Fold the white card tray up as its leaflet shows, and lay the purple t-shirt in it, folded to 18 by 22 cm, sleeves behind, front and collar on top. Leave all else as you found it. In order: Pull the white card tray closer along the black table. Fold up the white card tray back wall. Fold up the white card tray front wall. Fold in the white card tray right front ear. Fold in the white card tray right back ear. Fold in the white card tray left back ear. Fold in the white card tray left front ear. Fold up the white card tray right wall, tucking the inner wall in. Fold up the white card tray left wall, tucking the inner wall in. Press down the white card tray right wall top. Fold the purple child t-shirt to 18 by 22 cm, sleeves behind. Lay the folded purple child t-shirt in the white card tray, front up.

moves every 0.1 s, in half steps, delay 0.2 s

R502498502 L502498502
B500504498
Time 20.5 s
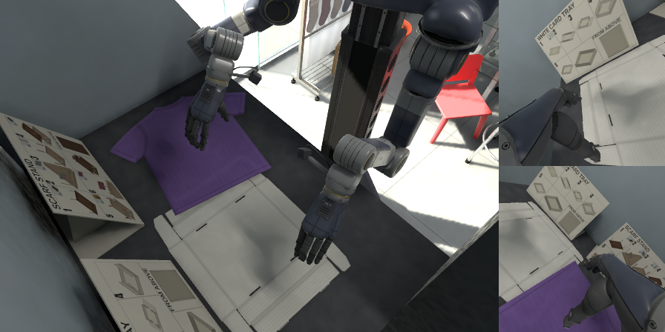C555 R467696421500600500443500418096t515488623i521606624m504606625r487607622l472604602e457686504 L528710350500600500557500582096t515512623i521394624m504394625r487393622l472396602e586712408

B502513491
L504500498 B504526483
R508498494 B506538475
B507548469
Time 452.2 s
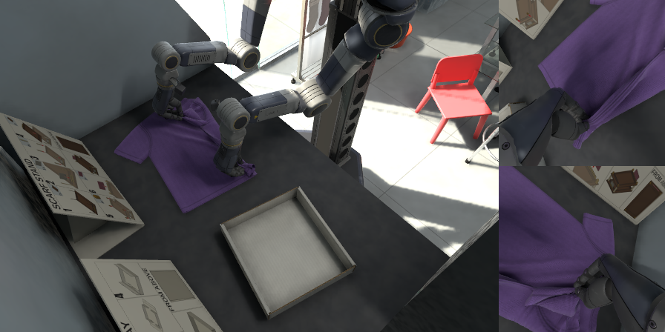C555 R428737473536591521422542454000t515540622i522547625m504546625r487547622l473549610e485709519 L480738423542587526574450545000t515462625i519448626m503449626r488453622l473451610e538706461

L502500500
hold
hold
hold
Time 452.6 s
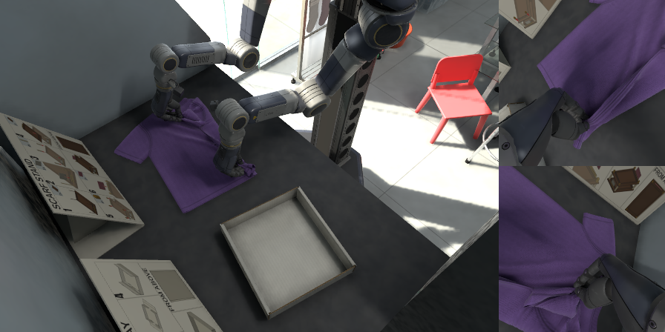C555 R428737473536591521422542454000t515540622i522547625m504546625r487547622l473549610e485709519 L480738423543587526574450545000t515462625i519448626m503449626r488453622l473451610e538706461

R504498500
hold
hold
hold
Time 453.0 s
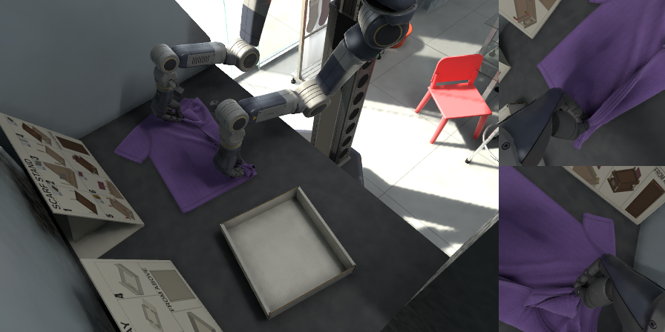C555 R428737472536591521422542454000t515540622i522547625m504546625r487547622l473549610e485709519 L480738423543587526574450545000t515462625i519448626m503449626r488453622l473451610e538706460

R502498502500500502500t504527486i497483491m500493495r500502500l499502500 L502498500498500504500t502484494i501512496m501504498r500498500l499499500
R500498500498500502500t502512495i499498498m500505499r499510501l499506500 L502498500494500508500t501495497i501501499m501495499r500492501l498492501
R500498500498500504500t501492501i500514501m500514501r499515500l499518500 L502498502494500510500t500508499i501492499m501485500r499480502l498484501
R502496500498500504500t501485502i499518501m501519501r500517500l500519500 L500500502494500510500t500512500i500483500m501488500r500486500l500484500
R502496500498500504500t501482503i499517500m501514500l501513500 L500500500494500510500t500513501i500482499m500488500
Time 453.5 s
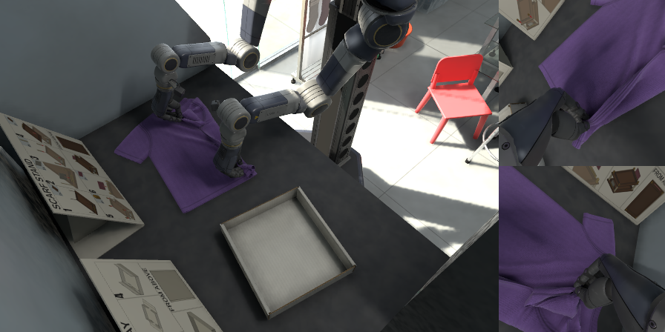C555 R428737472536591521421541454000t514541622i521549625m502547624r487550622l472551609e485710519 L480738423540589524576453546000t515463625i521448626m503448626r488450622l472448610e540707461

Rt500490502m501510500r501507500l501506499 L502500500492500510500t500507500i500490499m500494499r500494499l501494499
R500498500498500502500t500497501i500503500 L502500500492500510500t500502500m500497500l501496499
R500498500498500504500m500502500 L502500500494500510500i500501500r500496500
R502498500498500504500l500501500 L502498500494500510500
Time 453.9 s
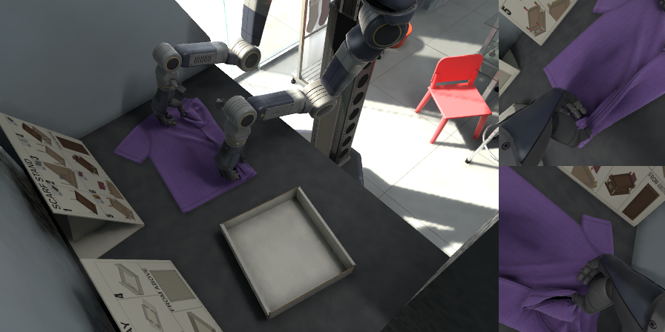C555 R427737472533592520420539454027t515525624i521568625m504566625r487567622l472569609e486710520 L479738422533592520579462548028t515475624i521431625m504432625r487435622l472432610e544709462

R502498500498500504500 L502498502494500510500
R500498500498500504500 L500500502494500512500
R500498500498500502500 L500500500494500510500
R502498500498500502500 L502500500496500506500
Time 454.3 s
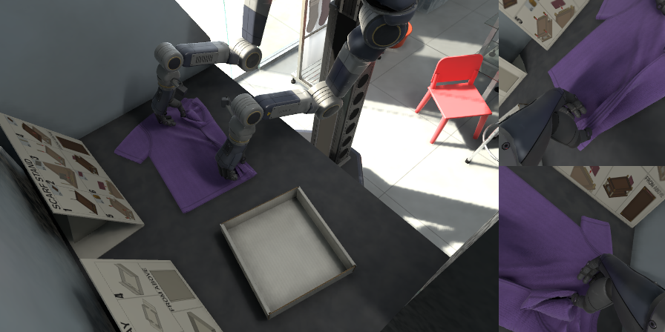C555 R427737472531593518419536453028t515525625i521568626m504568625r488568622l473571609e487711520 L479738422525596515582470550028t515475624i521432625m504432626r487431622l473429609e549711463

hold
hold
L502498500
hold
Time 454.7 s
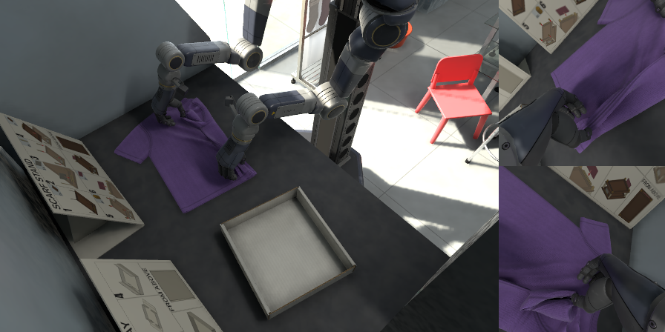C555 R427737472529594517419534453028t515525625i521568626m504568625r488568622l473571609e488711521 L479739422521597513583476550028t515475624i521432625m504432626r487431622l473429609e552712463

hold
hold
L502498502
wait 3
R498488498t500498499i500502499m500502500r500502500l500502500 L498486496498506500500t500502500i500498500m500498500r500498500l500498500
R494476496498500502500i500502499 L494472492498512502500
R490474494i500502500 L492468492498518504500t500501500
R490476494498500502500 L492474492498522506500
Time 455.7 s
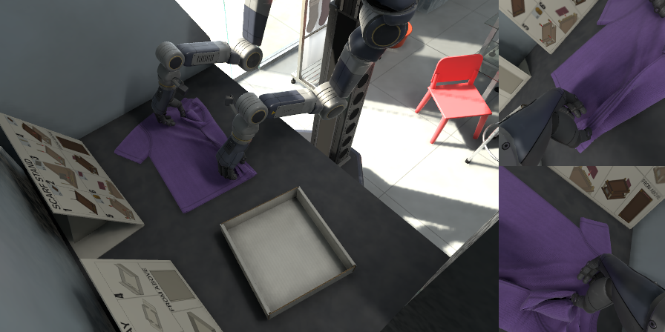C555 R427736472529594517419534453029t515524625i521568625m504569625r488569622l473571609e487711520 L478737422521597512584476549029t515475624i521432625m504431626r487430622l473429609e551712463

R490476494498500504500 L494478492498524506500
R490476494496500508500 L494478494498526506500
R490478492494500510500 L494480494498526506500
R488480492494500510500 L494480494498528506500
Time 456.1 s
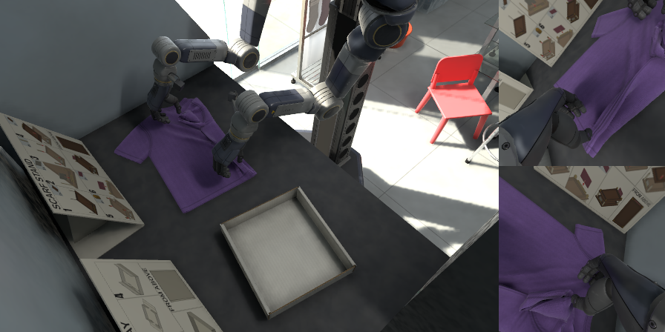C555 R424730470527595516418531452032t515523624i521571625m504570625r488570622l472573609e485709518 L476731420518598507592481533031t515477624i521430625m504430626r487429622l473428609e547711461

R486480493494500510500 L494480492500528506500
R488480492494500508500 L494484494500524506500e480490495
R494488496 L496490496498514504500
hold
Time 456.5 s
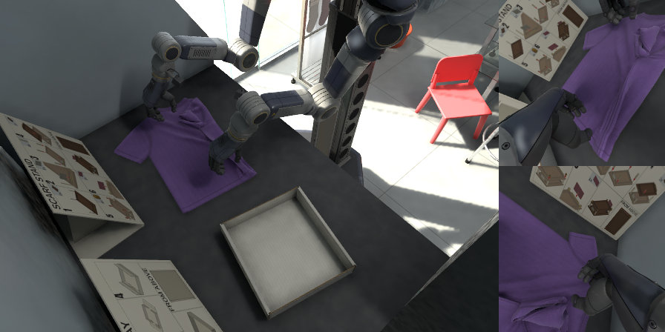C555 R421726468520597512416523451032t515523624i521571625m504570625r488570622l472573609e484709518 L474727418515599503598485515031t515477624i521430625m504430626r487429622l473428609e545710459

L502498500500500500500
R502498500500500502500
hold
L502500502 B501500500
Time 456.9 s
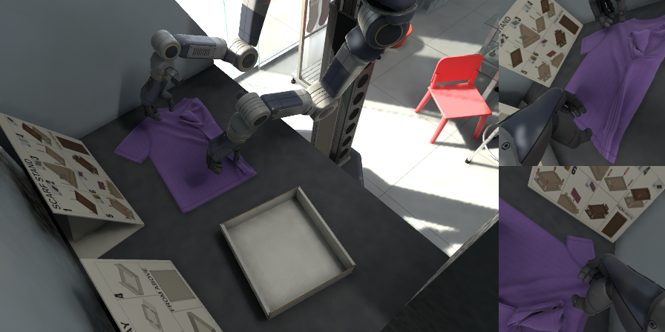C555 R420725468518598510416521451032t515523624i521571625m504570625r488570622l472573609e484709518 L473726417514599501599486509031t515477624i521430625m504430626r487429622l473428609e544709459

B508500500
B521500500
B532500500
B536500500
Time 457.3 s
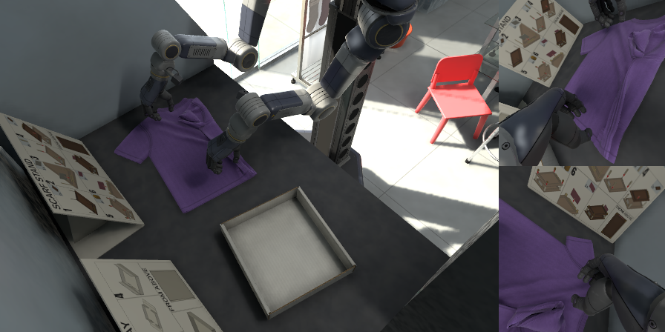C555 R419725467517598510415520451032t515523624i521571625m504570625r488570622l472573609e483709517 L473726417514599501599486509031t515477624i521430625m504430626r487429622l473428609e543709458

B532500500
B521500500
hold
hold
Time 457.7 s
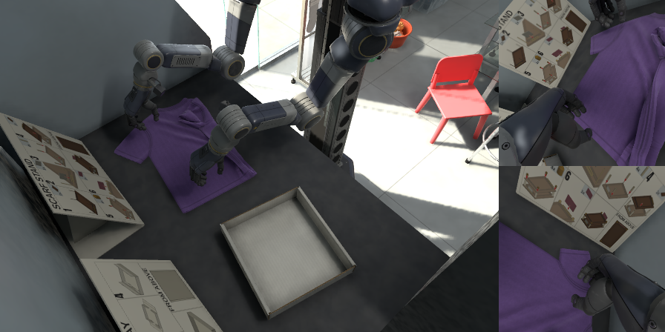C555 R407726457518598511416521451032t515523624i521571625m504570625r488570622l472573609e472709508 L460727407514599502599486509031t515477624i521430625m504430626r487429622l473428609e531709449

hold
hold
hold
hold
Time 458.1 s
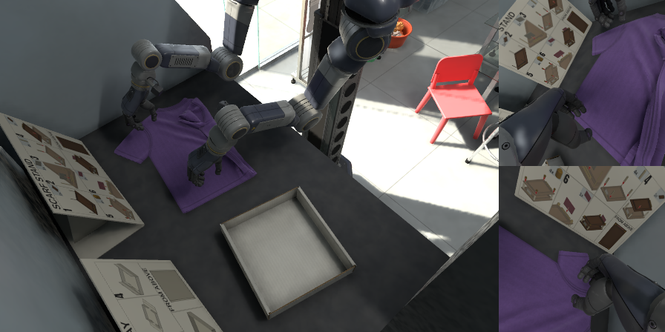C555 R407724457517598510415520451032t515523624i521571625m504570625r488570622l472573609e471709507 L461725407513599501599487509031t515477624i521430625m504430626r487429622l473428609e531709448

hold
hold
hold
hold
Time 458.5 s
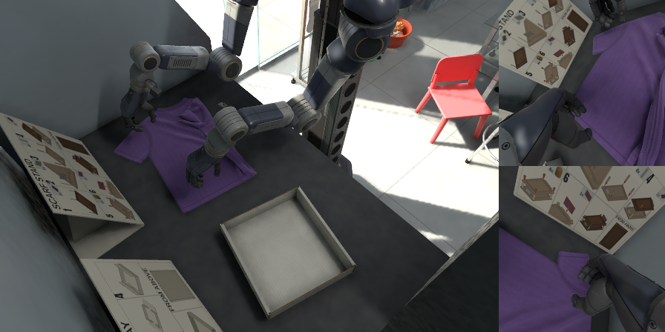C555 R406725456518598511416521451032t515523624i521571625m504570625r488570622l472573609e471709507 L460726406514599501599486509031t515477624i521430625m504430626r487429622l473428609e530709448

R518500509502500496500 L492502494500512502500
R537500517506500492500 L484502489500526504500
R543498520508500490500 L482502489500530506500
R543498522506500488500 L482502489500530506500
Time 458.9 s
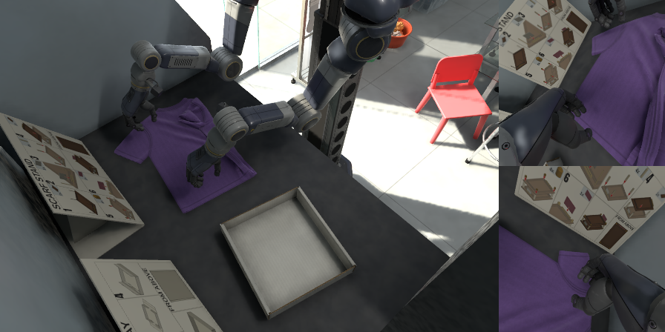C555 R408725457519598511416522451032t515523624i521571625m504570625r488570622l472573609e471709507 L459726406513599501599487505031t515477624i521430625m504430626r487429622l473428609e530709447

R543498520506500488500 L484502489500530506500
R543500520508500490500 L482502489502530506500
R543500520508500490500 L482504489502530506500
R543500520506500488500 L484502489500530506500
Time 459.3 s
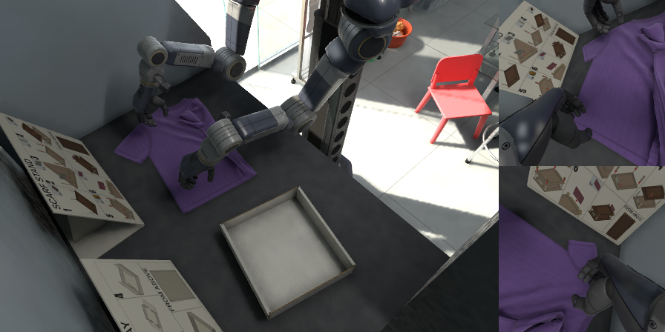C555 R417725462527595516418531452032t515523624i521571625m504570625r488570622l472573609e474710509 L455727403509600498598491482031t515477624i521430625m504430626r487429622l473428609e525706443

R543500522506500488500 L484502489500530506500
R541500522506500490500 L482502489500530506500
R537500517506500492500 L486502491500526504500
R529498513504500492500e516502491 L488502492500520504500
